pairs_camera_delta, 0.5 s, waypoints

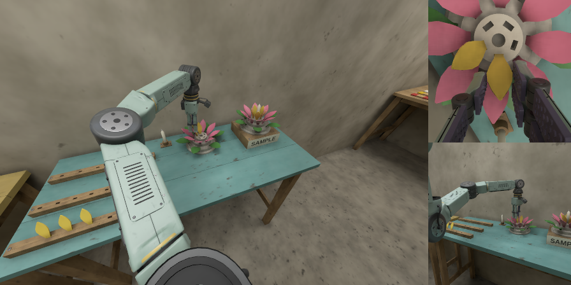R -104 -79 721, -3 77 64, -1 64 -77, 27. Base. Camera 1348, 0 -76 -65

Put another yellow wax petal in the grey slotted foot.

position x=+1 y=+6 z=+5 grip=-2
